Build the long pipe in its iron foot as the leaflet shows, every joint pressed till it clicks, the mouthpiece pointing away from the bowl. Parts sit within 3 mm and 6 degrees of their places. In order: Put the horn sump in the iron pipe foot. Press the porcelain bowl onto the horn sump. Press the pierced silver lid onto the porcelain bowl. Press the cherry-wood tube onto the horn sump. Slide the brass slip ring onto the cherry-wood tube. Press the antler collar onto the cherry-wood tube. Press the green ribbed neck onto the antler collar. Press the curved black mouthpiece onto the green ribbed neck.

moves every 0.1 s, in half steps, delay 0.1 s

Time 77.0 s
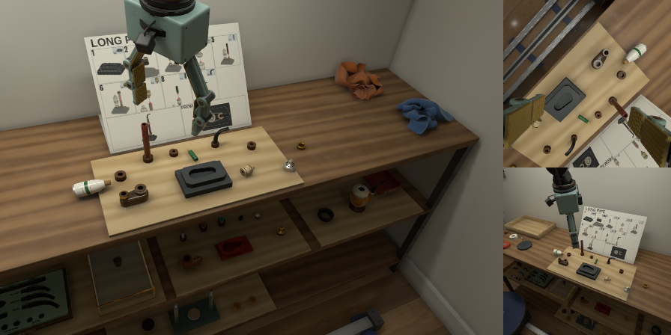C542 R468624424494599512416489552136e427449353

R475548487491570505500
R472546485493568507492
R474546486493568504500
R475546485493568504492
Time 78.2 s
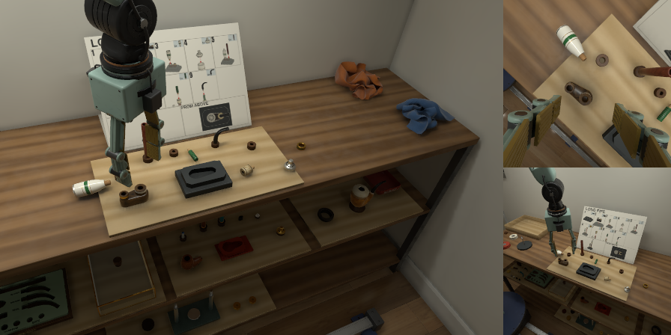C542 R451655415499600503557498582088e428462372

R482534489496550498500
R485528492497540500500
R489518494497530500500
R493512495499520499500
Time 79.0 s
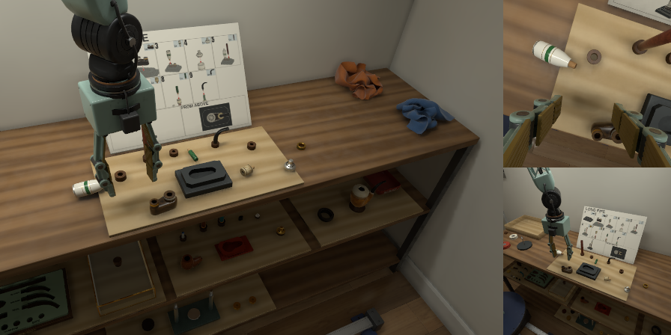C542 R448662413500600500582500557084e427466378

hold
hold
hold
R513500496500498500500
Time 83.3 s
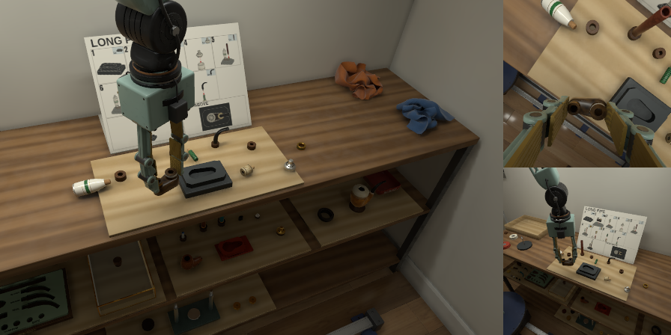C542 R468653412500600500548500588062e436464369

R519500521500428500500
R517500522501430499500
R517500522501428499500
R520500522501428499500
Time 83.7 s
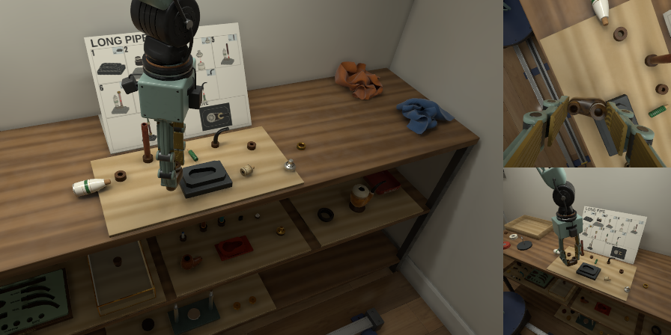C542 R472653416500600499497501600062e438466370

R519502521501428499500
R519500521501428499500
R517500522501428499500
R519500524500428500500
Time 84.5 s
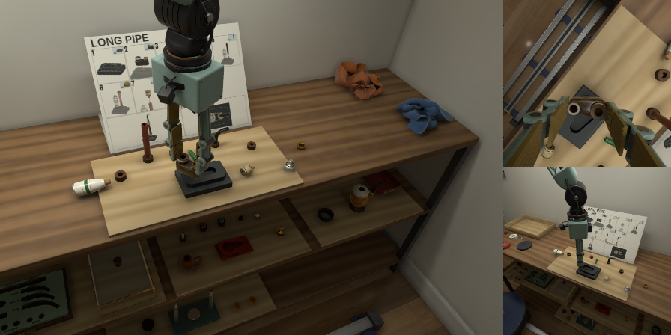C542 R479653425500600499414500550062e441470373

R517500522501428499500
R519500521501428499500
R517500519501434499500
R516500518500440500500
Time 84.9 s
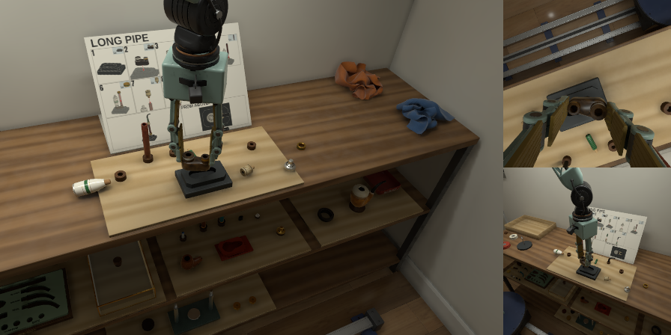C542 R483653430500600500400500499062e442472375

R512504516501450499500
R511510512501462499500
R505516506501478499500
R503518503500490500500
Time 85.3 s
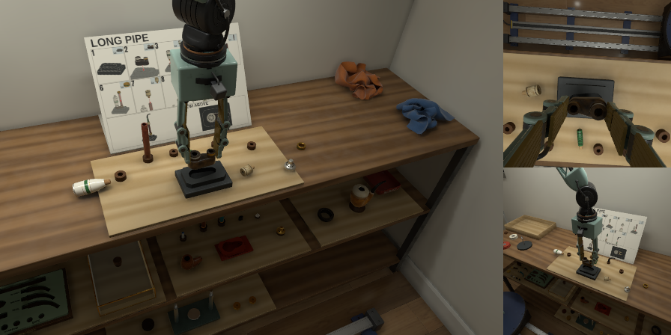C542 R486654433500600500408500460062e444475377

R500512500
R500506500
hold
R500500500
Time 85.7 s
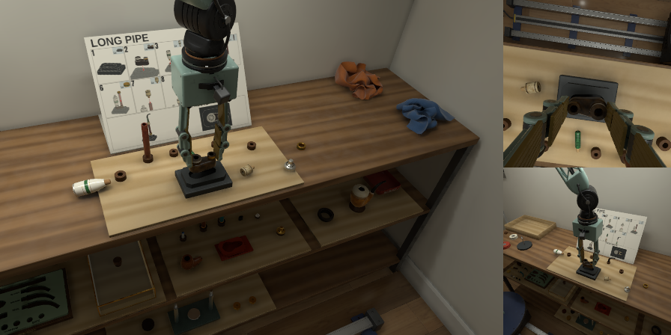C542 R486657433500600500409500458062e445476378

R500500500
R500510500501498501500
R500524500
R501532499
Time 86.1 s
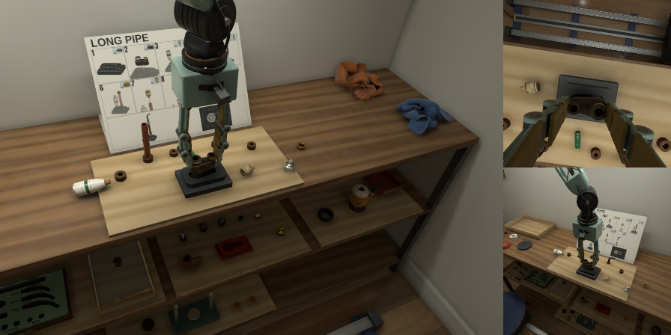C542 R486659433500600500410500457062e446478379

R501532499
R500526500
R500520500
R500510500
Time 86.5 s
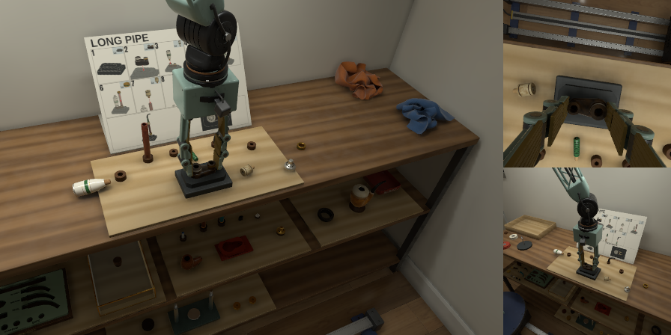C542 R486664433499600501410500457063e448481381

hold
R500508500500500500500
hold
hold
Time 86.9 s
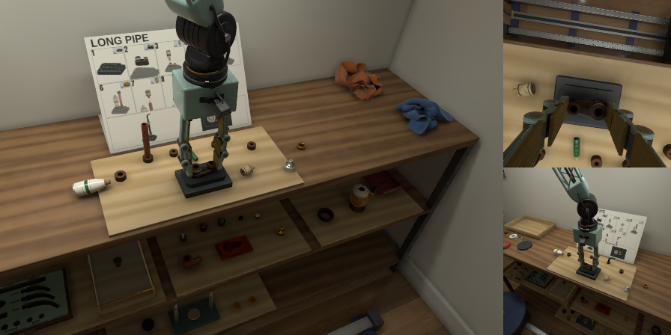C542 R486664433499600501410500457063e448481381

R500508500500500500515
hold
hold
hold
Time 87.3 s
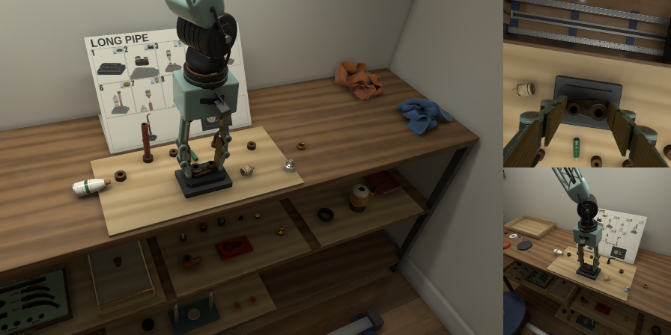C542 R486666433499600501410499457078e448482381

hold
hold
hold
R500484500
R496468498500498500500
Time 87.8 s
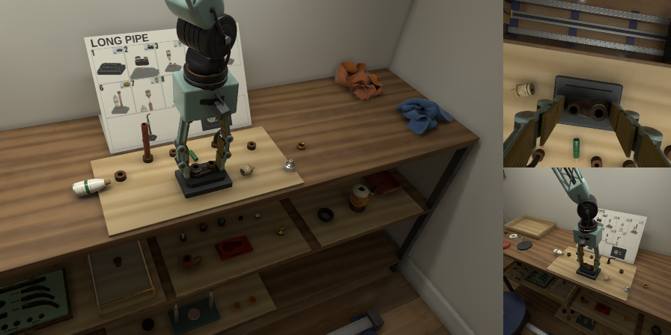C542 R486665433499600501410500457078e448481380

R479450495502488496500
R458444490502476490495
R436456486502462485500
R423480484499454482491
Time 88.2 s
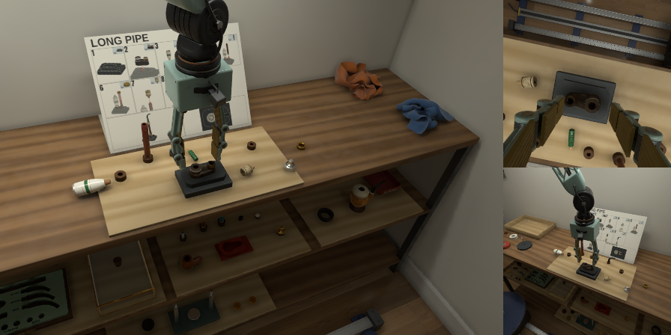C542 R482656432502600502414503449078e442474377

R426500484498456483500
R431500484497462484500
R441500486498466486497
R448502490498470489500
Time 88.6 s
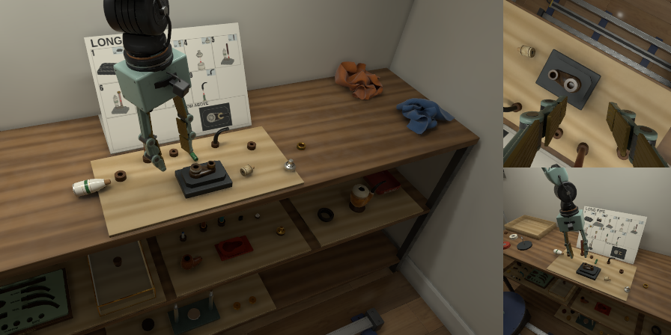C542 R467654429514599505435514426069e428466377

R457504491496476490500
R459502491495478491500
R459502491495478491497
R460502488496476490500
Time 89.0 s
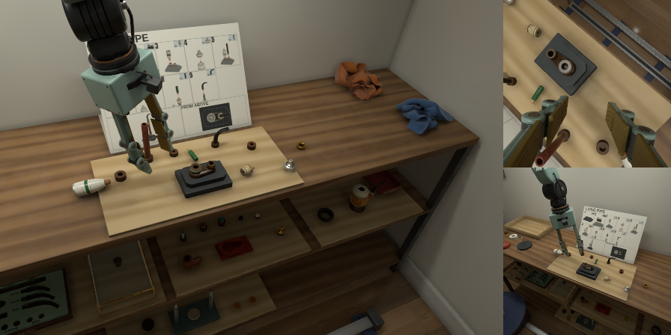C542 R457654427521597507452517414066e419463379

R458504490496476490500
R455504489495476488497
R451504488494474487500
R445504487492470485500
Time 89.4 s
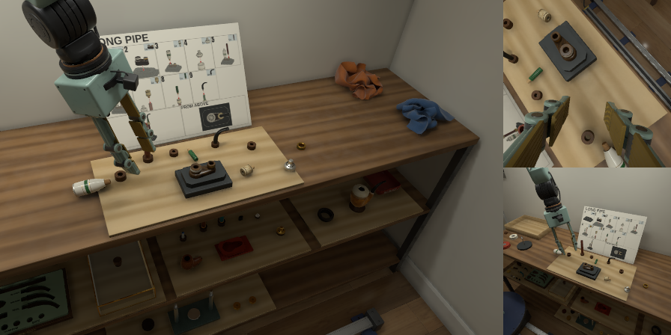C542 R449654425528596509469518407060e411462381

R438504486491466484497
R426504484490460480500
R419506482487456477497
R416506482486456475500
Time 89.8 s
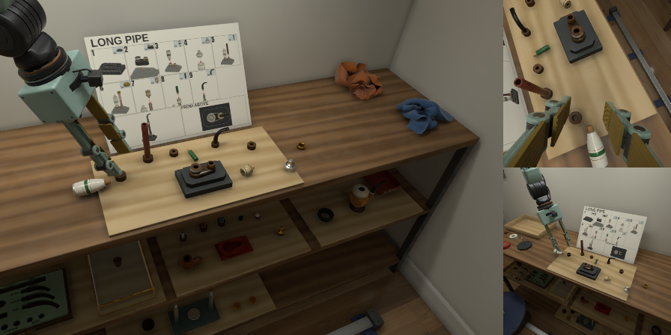C542 R436655422537592512495514401057e398462385

R423512484484462477500
R440524487487470482500
R461532490489480488500
R483532494
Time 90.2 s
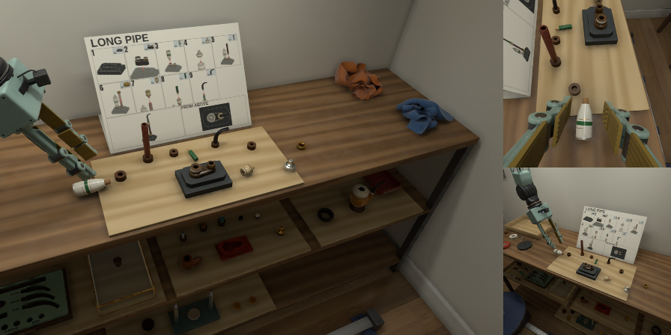C542 R419658418548586516527502404054e376469396

R494522497497498500500
hold
hold
hold
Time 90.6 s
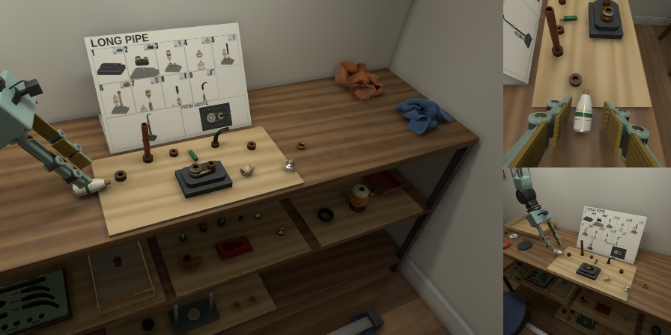C542 R417662418550586515529500404054e375472398

hold
R500514503500500503500
R500530506
R500546506500498503500
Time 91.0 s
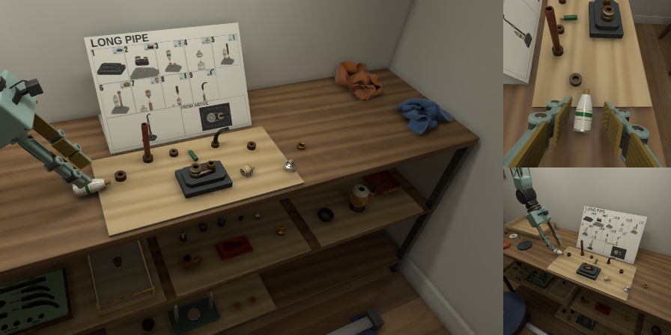C542 R417664418548586515529500404054e376474400

R499550501
R500540500
R499528501
R500512500
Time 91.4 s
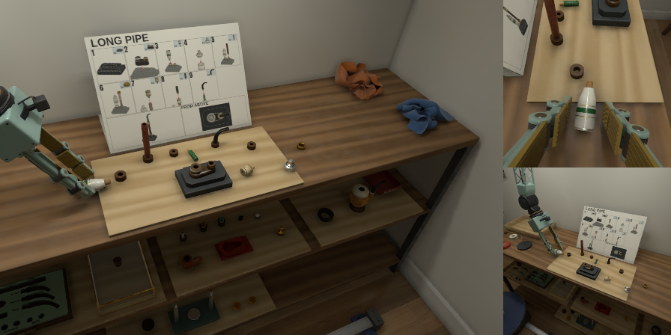C542 R417672419548587515530500405054e377481406

R500504500499500501500
hold
R500498500500500500460
R500500500500500500460
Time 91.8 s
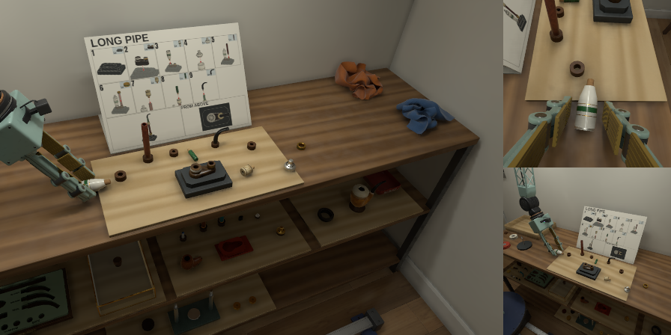C542 R417674419547587515530500405054e377483407

R500500500500500500460
R500500500500500500460
R500500500500500500462
hold
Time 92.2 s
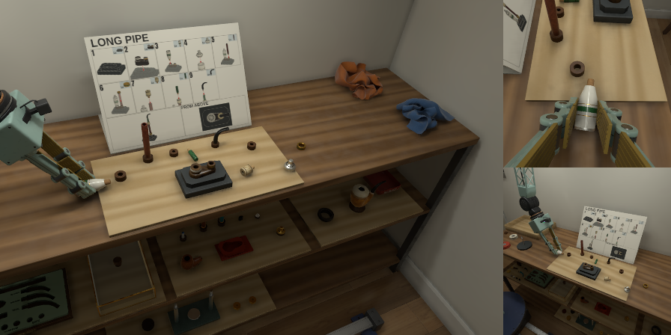C542 R417674419547587515530500405032e377483407

hold
hold
R500486500
R500468500
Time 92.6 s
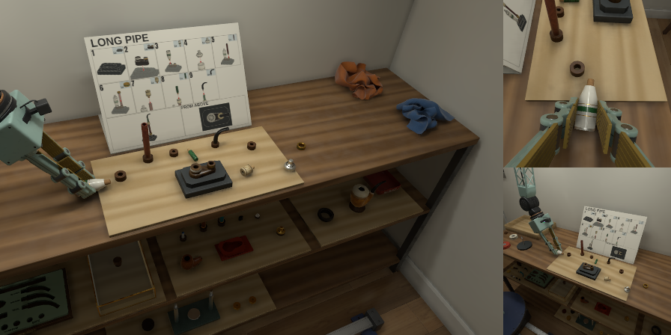C542 R417673419548587515530500405032e377482407

R499442499
R500422500
R500400500
R503388500501502501500
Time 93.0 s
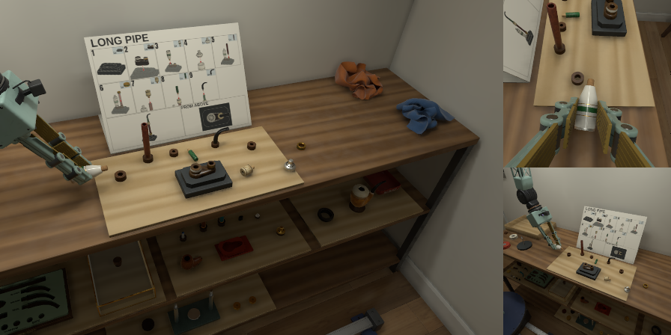C542 R417657419547587515530500405032e377467393

R514390501504504507500
R527398503506506516500
R539426508510508523500
R545458508514510530500
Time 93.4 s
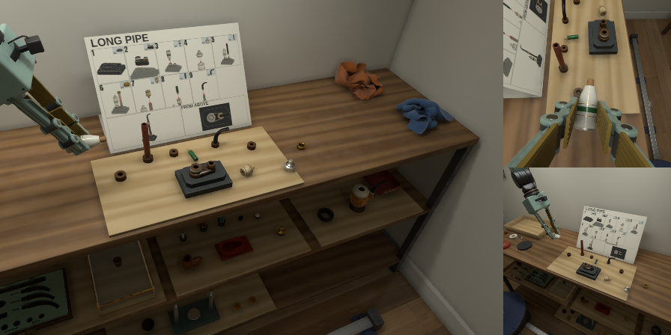C542 R422637419539590518526508404032e384448370

R550480511515512532500
R553482508517512533500
R552486507514510533500
R551494505513512535500
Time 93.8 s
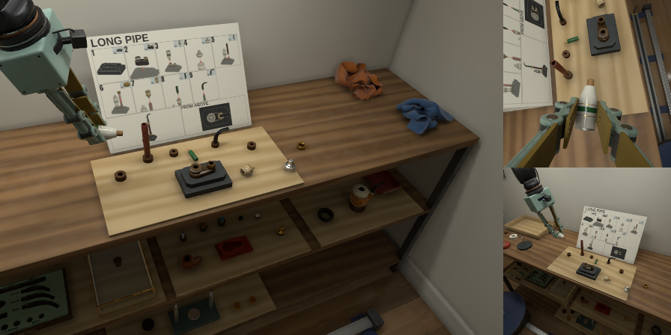C542 R432633421519595525514523404032e401443359

R552498510513512535500
R553498511513512535500
R557494513514512536500
R559496514514512539500
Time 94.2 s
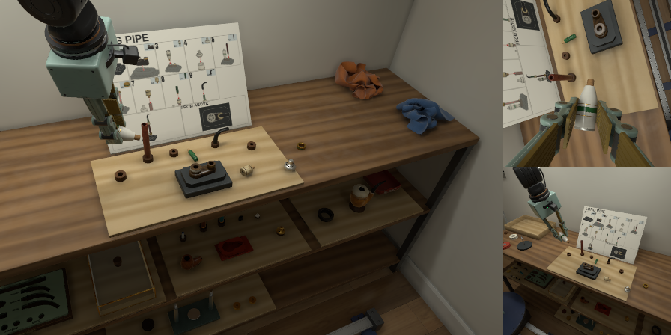C542 R441634422500595531501531405032e414445355

R559500508511514542500
R565500512511514544500
R570502512510514550500
R577502511512516554500
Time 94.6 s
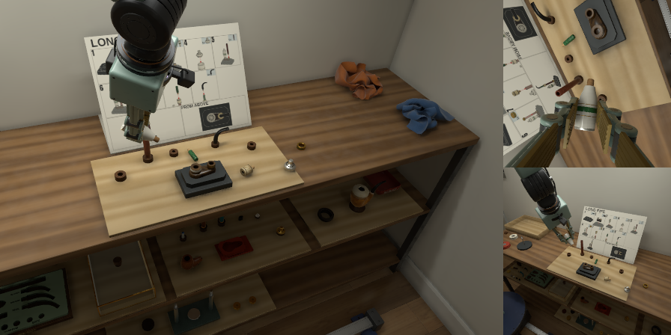C542 R454633424475589538481534408032e435452352

R579502512511516557500
R582502512510516559500
R579504512507514558500
R576504512507512558500
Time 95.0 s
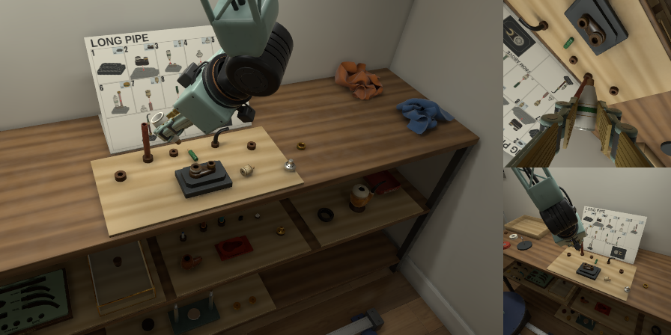C542 R471633426447572546459526412032e463469351

R570504512506512554500
R560508510503510548500
R542520508504508543500
R521540505502506538500
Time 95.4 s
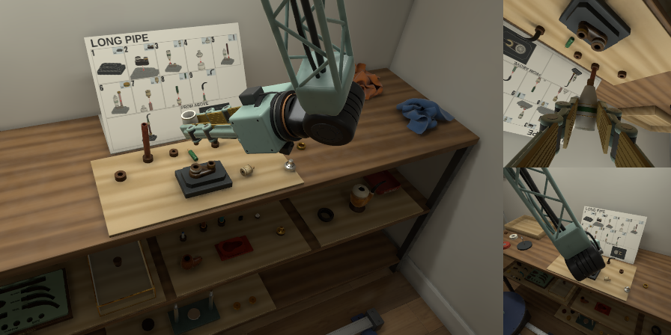C542 R485634428427546550447507415032e490498351

R507554505504506531500
R500560506503504519500
R497554503501504507500
R499540501
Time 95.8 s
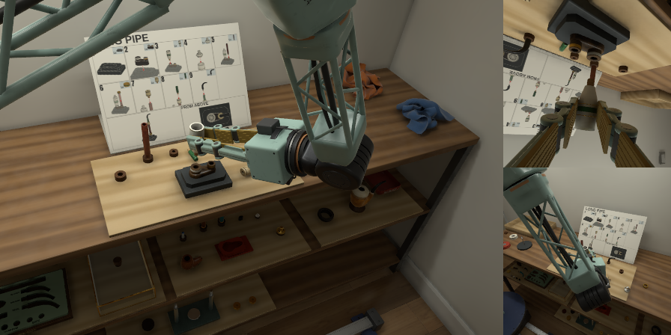C542 R486645429421533552445500416032e499516353

R500524500499502499500
R500512500
hold
hold
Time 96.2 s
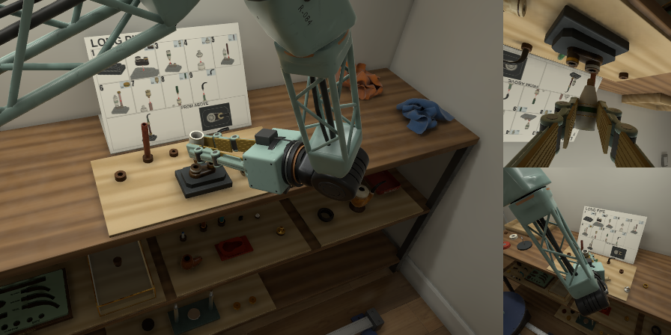C542 R486648428422534552444500417032e500518354

hold
R499508501
R499516501
R499520501
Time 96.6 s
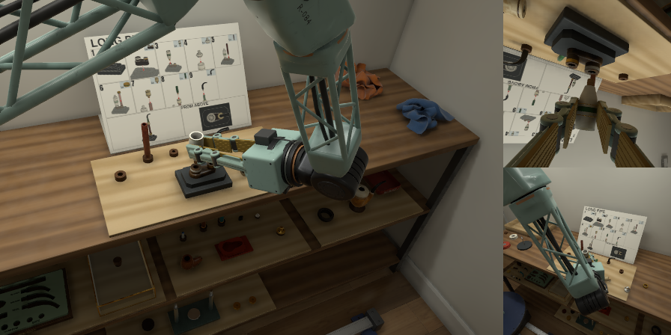C542 R486649429422534552444500417032e500518354

R500518500
R500516500
R500514500
hold
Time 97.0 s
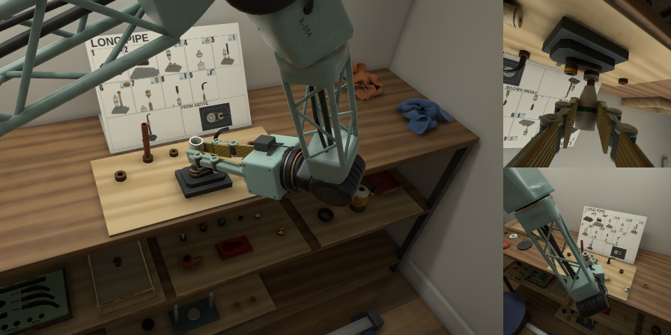C542 R486653429422534552444500417032e501522355

hold
hold
R500508500
R500516500
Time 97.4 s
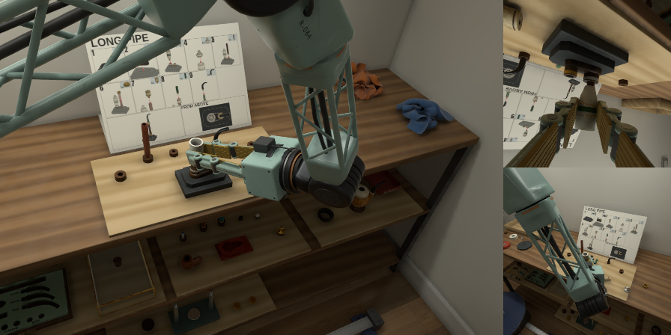C542 R486654429422534552444500417032e501522355

R500520500
R500518500
R500518500
hold
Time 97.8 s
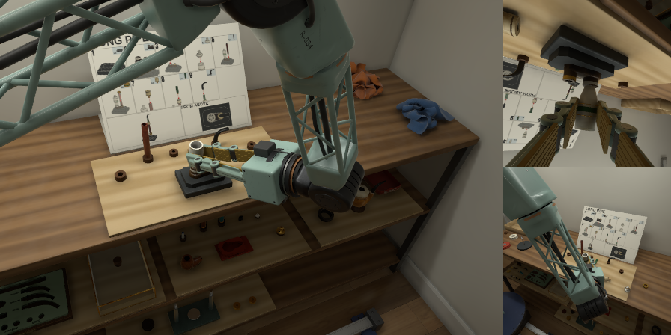C542 R486656429421533552445500417032e502525355

R499508501
R499500501
R499494501
R500490500
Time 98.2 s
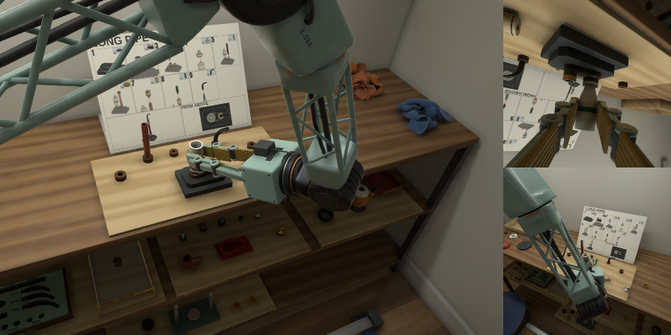C542 R486656429422534552444500417032e502524355

R500490500
hold
hold
hold
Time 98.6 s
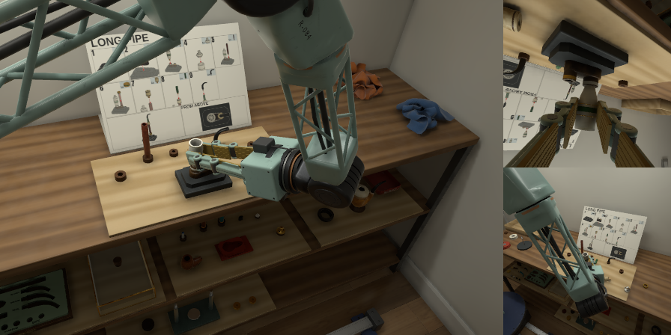C542 R486654429422534552444500417032e501522355

R500506500
R500512500500500500515
R500510500
R500504500
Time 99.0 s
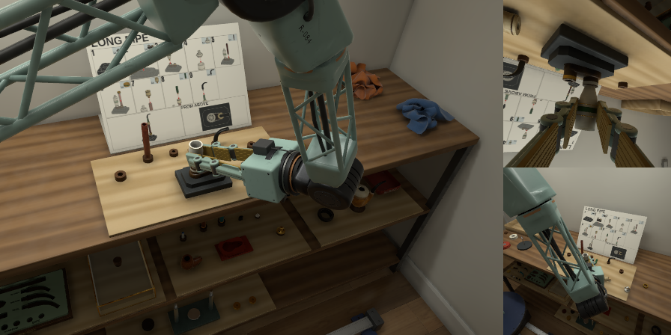C542 R486656429422534552444500417033e502524355

hold
hold
hold
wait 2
R500484500
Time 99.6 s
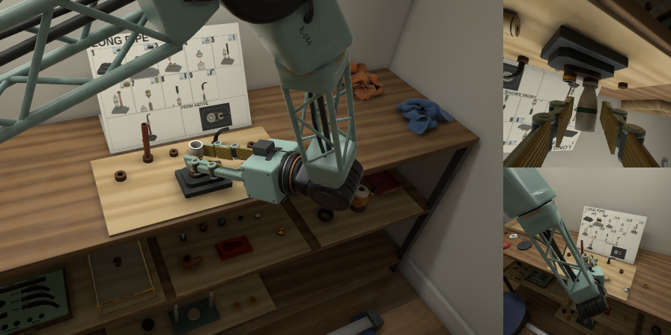C542 R486656429422534552444500417047e502524355

R500466500
R503438500
R511422503499500496500
R536432513492500488500
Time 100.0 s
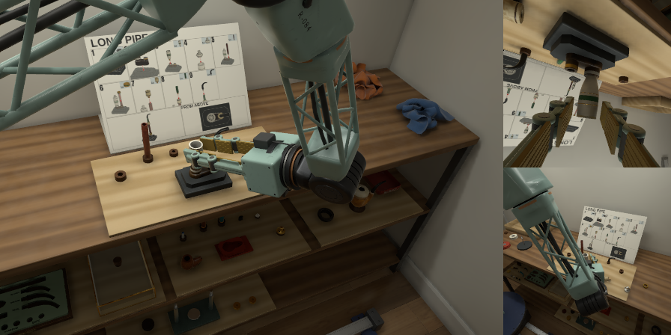C542 R486649429422534553444500417047e500518354

R567458526485498478494
R592496538479498471500
R603522542478500466492
R611540545476500462500
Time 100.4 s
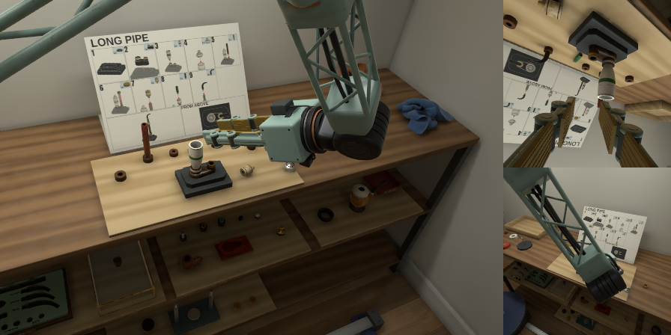C542 R499640433428550548445500417041e494508353

R617544545475502461496
R617542548475504458500
R614542548477504456500
R608540545479504459500
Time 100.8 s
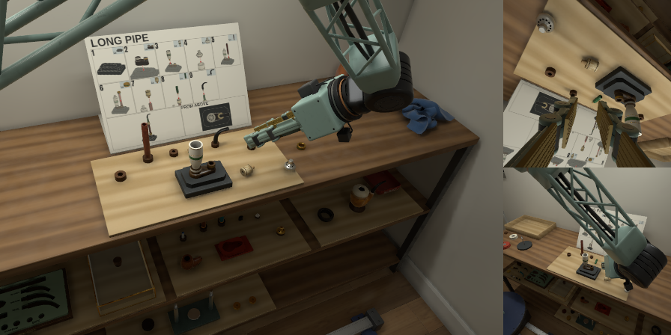C542 R522648442442573536446498416034e493513360

R596538540480502464500
R572544529486502470500
R546546521490504477497
R524542511495504486497
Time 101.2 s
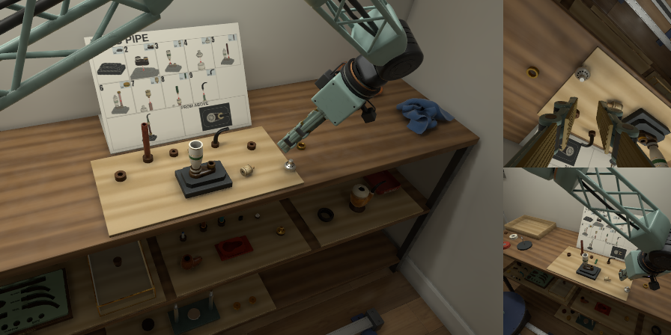C542 R543657450461589523446498416034e493525370

R510532505
R503518500
hold
R500500500
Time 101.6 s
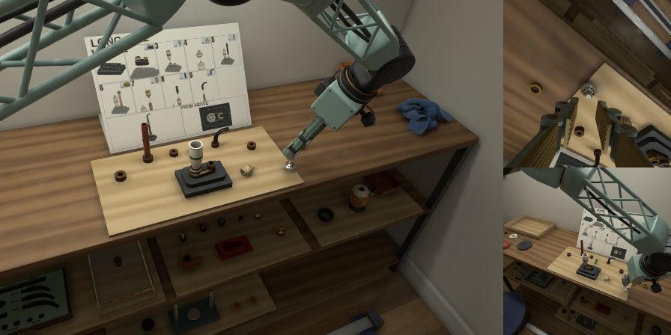C542 R545662451465591522445499417031e493526371

R500502500500500497500
hold
hold
hold
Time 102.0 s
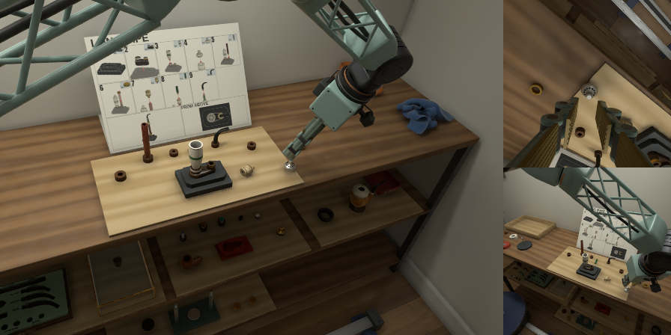C542 R545662451466591523444500417031e492525371

R499510499
R497522497
R497534500
R499536501
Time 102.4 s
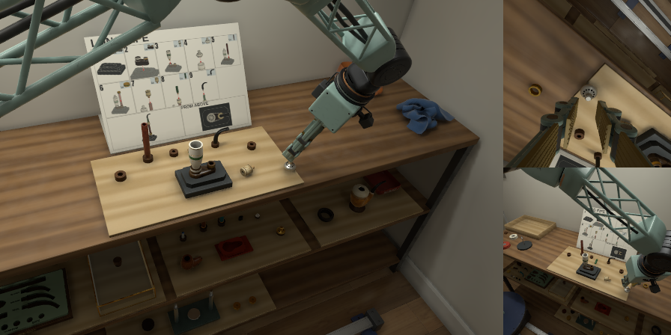C542 R545664451466591523444500417031e492526371

R500530500
R501520499
hold
R500504500
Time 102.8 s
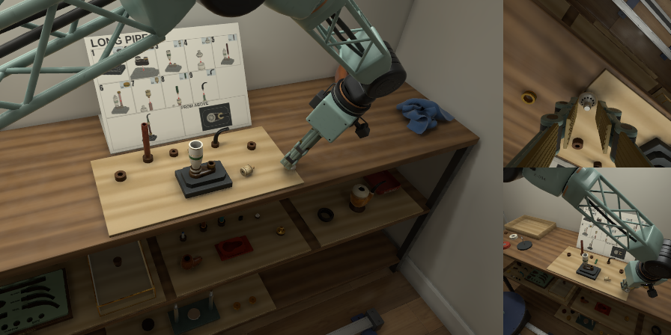C542 R545671451466591523444500417031e494530372

R500500500500500500500
R500500500500500500469
hold
hold
